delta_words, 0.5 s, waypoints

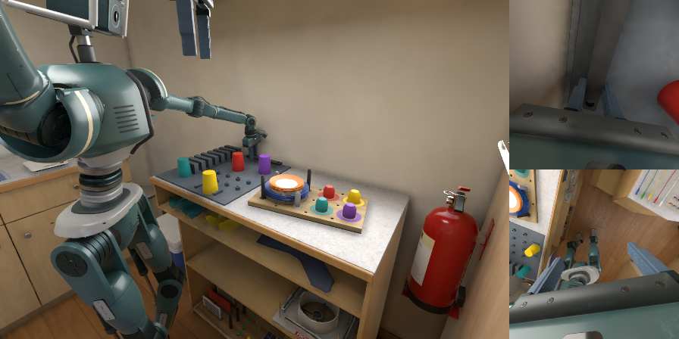R -98 -34 485, 0 100 0, -2 0 -100, 110. L -14 460 1364, 9 99 10, -61 14 -78, 28. Base. Camera 1341, -1 37 93, 100 2 0

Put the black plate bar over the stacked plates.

R right 0 L right 6 up 71 near 38 ccw 4 close 28 B500500500
